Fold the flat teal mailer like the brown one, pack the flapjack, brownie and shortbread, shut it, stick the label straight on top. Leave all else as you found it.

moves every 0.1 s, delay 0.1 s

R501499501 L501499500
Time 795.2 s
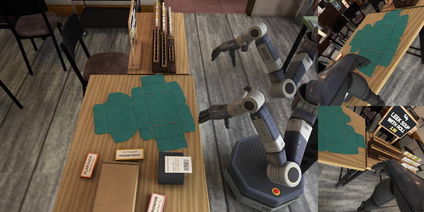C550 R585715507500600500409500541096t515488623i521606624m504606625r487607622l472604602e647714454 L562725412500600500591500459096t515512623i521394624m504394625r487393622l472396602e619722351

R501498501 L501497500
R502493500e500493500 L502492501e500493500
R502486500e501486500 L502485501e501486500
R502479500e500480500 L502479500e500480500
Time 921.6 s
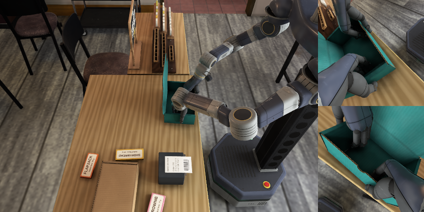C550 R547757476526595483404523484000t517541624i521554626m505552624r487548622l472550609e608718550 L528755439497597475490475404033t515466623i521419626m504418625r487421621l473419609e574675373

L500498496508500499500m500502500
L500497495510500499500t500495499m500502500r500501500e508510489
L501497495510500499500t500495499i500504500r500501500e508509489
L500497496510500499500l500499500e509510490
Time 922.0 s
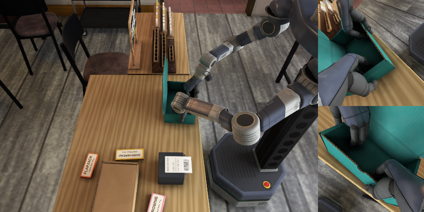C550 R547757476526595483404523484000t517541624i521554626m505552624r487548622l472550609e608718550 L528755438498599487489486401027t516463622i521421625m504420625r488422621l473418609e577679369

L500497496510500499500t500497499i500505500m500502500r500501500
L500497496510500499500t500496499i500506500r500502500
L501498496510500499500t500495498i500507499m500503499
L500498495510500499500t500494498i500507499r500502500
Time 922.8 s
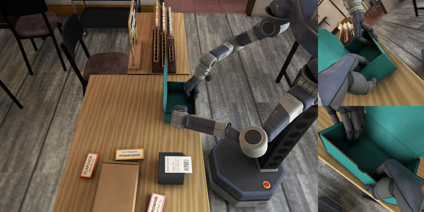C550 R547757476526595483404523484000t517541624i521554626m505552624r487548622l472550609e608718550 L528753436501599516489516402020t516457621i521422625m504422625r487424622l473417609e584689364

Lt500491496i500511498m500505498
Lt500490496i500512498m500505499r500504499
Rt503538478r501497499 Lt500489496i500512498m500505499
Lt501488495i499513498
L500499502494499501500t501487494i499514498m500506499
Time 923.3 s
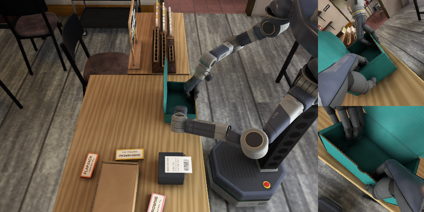C550 R547757476526595483404523484000t517541624i521554626m505552624r488548622l472550609e608718550 L528753436502598521489521403018t517456621i521424625m504424625r487425621l473417609e585691364

L501500505487499502500t501486493r501504499e487481504
L501501506485500502500t501484492i500514497
L501501507485500502500t501481491i500514497m500505499
L501501508484500502500t501479490r500502500
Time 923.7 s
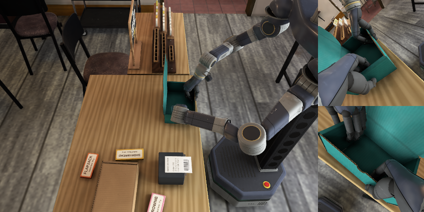C550 R547757476526595483404523484000t517541624i521554626m505552624r488548622l472550609e608718550 L528753437500600501489501401018t516459622i521426625m504426624r488427621l473417609e580683366

L502503508484500502500t502476488
L502505508484500502500t502473487l500501500
L502506508485500501500t503471485r500501500e485483522
L502505505494500500500t503468483r500503500e493493511
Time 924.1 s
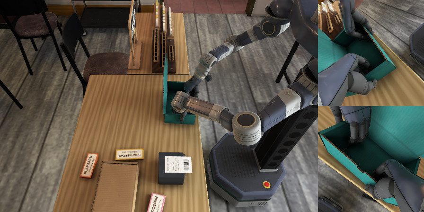C550 R547757477526595484404523484000t517541624i521554626m505552624r488548622l472550609e608718550 L528753439497598478490478403020t516463624i521428624m504427624r488429621l473418609e574674372

L502504501504500500500t503466482e503505496
L502503498509501499500
L501502497509501499500t503465481i499513498m500504499r500504499l500501500
L501502497509500499500
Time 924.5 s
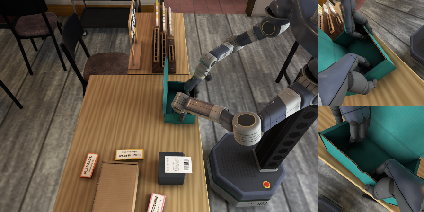C550 R547757477526595484404523484000t517540624i521554626m505552624r488548622l472550609e608719550 L528753438498599487489487401019t516461623i521427624m504426625r488428621l473418609e576676370

L501501498510500499500t503467481i500516497m501506499r500505499
L501500498510500499500t504467480i500518496m501507498l500501500
L501499497510500499500
L501498497511500499500t504468480i499519495m500508498r500507498l500501500
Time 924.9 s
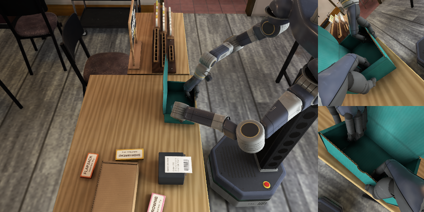C550 R547757477526595483404523484000t517540624i521554626m505552624r488548622l472550609e608719550 L527754437500600504489504401014t516456621i521427625m504426625r487428622l473420609e581684365

L502498497511500498500i499520494m500509497r501508498l500501500
L501498497510500498500
L501498498510500499500t504474484i500519495m500507498r501507498l500501500
Lt504477486m500505499r500507499l500501500
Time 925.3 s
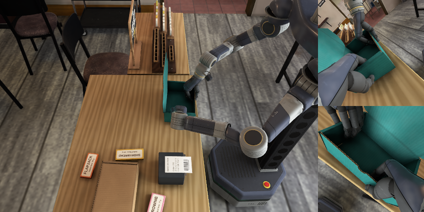C550 R547757477525595483404523484000t517540624i521554626m505551624r488548622l472550609e608718550 L527753435502599517489517402003t516449618i521432624m504431623r488431621l473421609e584689364

hold
L501498501501500500500i499517495m500506499r500507498l500501500
Lt504476486i499517495r500508498l500501500e499497500
Lm500506498l500501500
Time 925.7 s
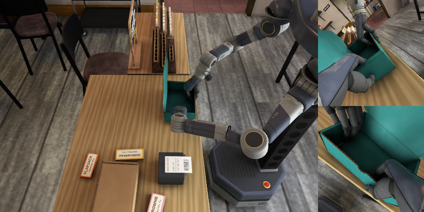C550 R547757477525595483404523484000t517540624i521554626m505551624r488548622l472550609e608718550 L527753435502598521489521403003t516450619i521432624m504431624r488432621l473422609e585690363

hold
L501499501499499500500
L502500503495499501500i500518494r501509497l500502500
L502500505490500501500
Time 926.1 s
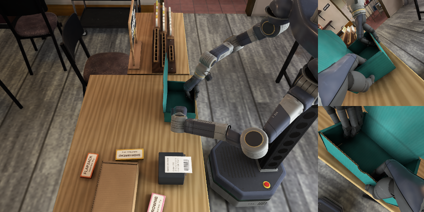C550 R547757477526595483404523484000t517540624i521554626m505551624r488548622l472550609e608718550 L528753435501598517490517402003t516450620i521432625m504432624r487432621l473423609e584689363

L502501506488500501500
L502501507487500502500t504474484l500502500
L502501508487500502500i499516495
L502501508488500502500t503479488i499512497m500503499r500505499l500501500
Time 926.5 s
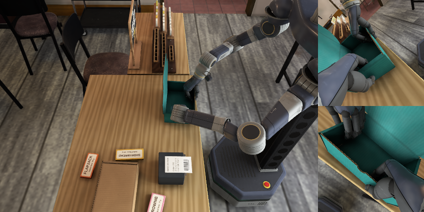C550 R547757477526595483404523484000t517540624i521554626m505551624r488547622l472550609e608719550 L527754436500600501489501401004t516452621i521433624m504433624r488434621l473425609e581684365

L503501507492500501500t501492496i500504499m500501500r500501500l500499500e490487510
L503501505496500500500t500500499i501498500m500499500r500498500l500498500
L503501504498500500500t500500499i501496500m500497500r500497500l500496500
L502501503498500500500t501500499i500495500m500495500r500495500l500496500
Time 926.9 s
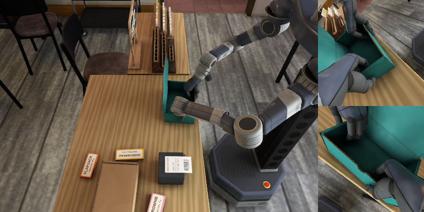C550 R547757477526595483404523485000t517540624i521554626m505551624r488547622l472550609e608718550 L528754438499599490489490401010t515457622i522432624m504432624r488433621l473423609e577678368

L502500503498500500500t501500499i500495500m500495500r500495500l500495500
Lt501513501i500496501m500496501l500497500
L502499502499500501500t501518501i500499501m500499501r500500501l500501500
L501497501498500501500t501519501i500502500m500502501l500504500
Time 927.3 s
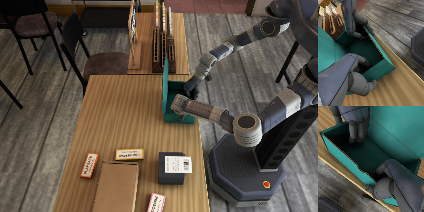C550 R547757476526595483404523484000t517540624i521554626m505551624r488547622l472550609e608718550 L528754439498599488489488401027t515469623i521427625m504427624r488428621l473419609e576678369

L500488499t500508501i500503500m500503501l500506500
L501479498l500506500
L501474498
L501473499e499486497
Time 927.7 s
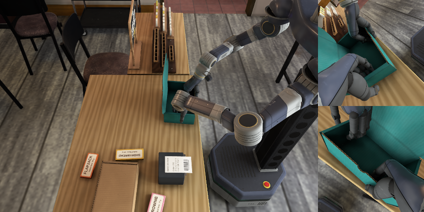C550 R547757476526595483404523484000t517540624i521554626m505551624r488547622l472550609e608718550 L528746438498599487489486401033t516477624i521430625m504430625r488429622l473426609e576673368

L501474499e499483497
L501475499
L500485499
hold
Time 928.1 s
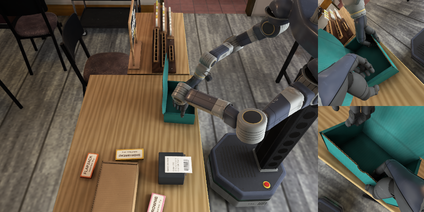C550 R547757477526595483404523484000t517540624i521554626m505551624r488547622l472550609e608719550 L528737438498599487490486401033t516477624i521430625m504430625r488429622l473427609e576667366

L501500500
hold
L500500499499500499500
L492501495494499498500
L485502492490498498500
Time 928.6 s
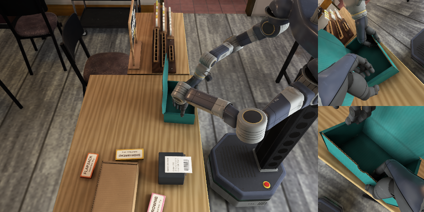C550 R547757476526595483404523484000t517540624i521554626m505551624r488547622l472550609e608719550 L527737437499599485489485402033t516477624i521430625m504430625r488429622l473427609e575667368

L489505494492499499500
L497509497
L501511497
L501512496
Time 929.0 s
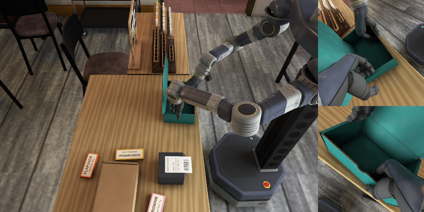C550 R547757477526595483404523484000t517540624i521554626m505551624r488547622l472550609e608719550 L523739435501597476490477403031t516477624i521430625m504432624r488429622l473427609e573667372

L501516495m500497502
L501518494e499506503
L500517493i499499501
L500512492m500490507
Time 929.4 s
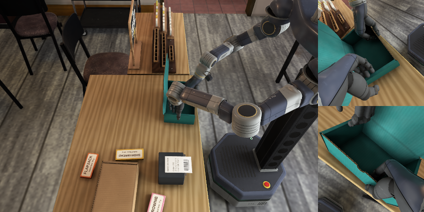C550 R547757476525595483404523484000t517541624i521554626m505552624r488547622l472550609e608718550 L523741436500598478490478403029t516477624i521430625m504437619r488429622l473427609e573668373

L500499493m499487509
L504487494m499486509
L523489495i501501499m499488506e506488486
L541495497m500494502e512488477
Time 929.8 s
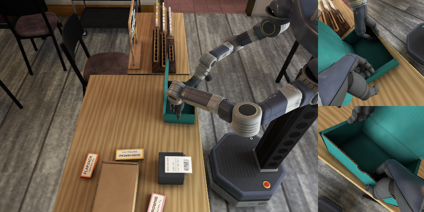C550 R547757476526595483404523484000t517540624i521554626m505551624r488547622l472550609e608718550 L525738435500597476491477403035t515477624i520429626m504426628r488429622l473427609e575665369

L531502497m500504498
L512508498m500506497
L502511499
L499512499m500503499
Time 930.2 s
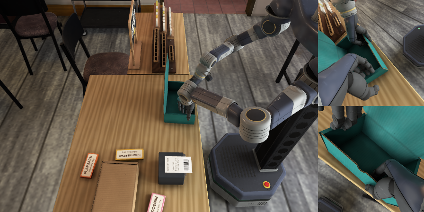C550 R547757476526595483404523484000t517540624i521554626m505551624r488547622l472550609e608718550 L535740434500597476491476403034t515477624i521430625m504427626r488429622l473427609e577665365

L499513497
L500515495i499497502m501502500
L499515493m501501500
L499511493i499493503
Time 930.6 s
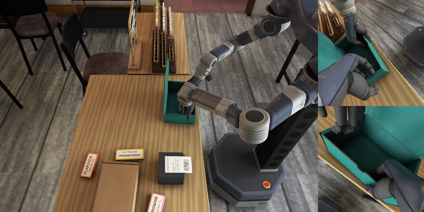C550 R548757476525595483404523484000t517541624i521554626m505552624r488547622l472550609e608718550 L535741435501598478491478403030t515477624i521434623m504430625r488429622l473427609e577666365

L499489497m500502500
L501476499i500502500e498484500
L501480501m499504499
L501491501i501503499
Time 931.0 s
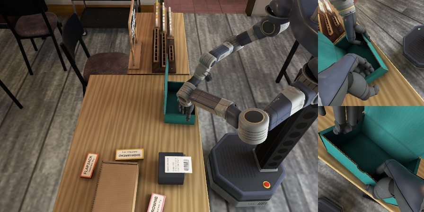C550 R547757476526595483404523484000t517540624i521554626m505551624r488548622l472550609e608718550 L535739434501597476490476403035t515477624i520427626m504428626r488429622l473427609e577664365

Rm500492496r501496498 Lm500500499
Lm500499500
R501500500500500499500
R503496500502500498500
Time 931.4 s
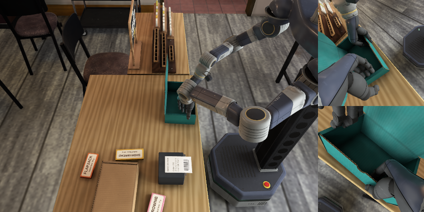C550 R547757476526595483404523484000t517540624i521554626m504551624r488548622l472550609e608719550 L535737434501597476491476403032t515477624i521430625m504430625r488429622l473427609e577663365

R502493499504501497500 L499500499
R490494495 L488500496
R477498492501500498500e473488492 L476500493
R471500491e472486491 L471500492
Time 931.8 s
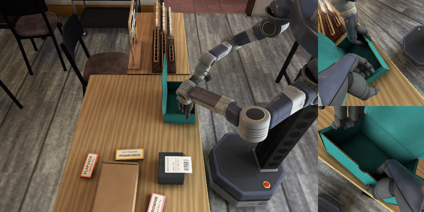C550 R544755475528595487405526486000t517541624i521554626m504551624r488548622l472550609e599715548 L531737433501597476491476403033t515477624i521430625m504430625r488429622l473427609e576664367

R470500491e475488489 L470500492
R471499492e477489488 L471499492
R473499492e479490488 L474499492
R484502495 L485499495
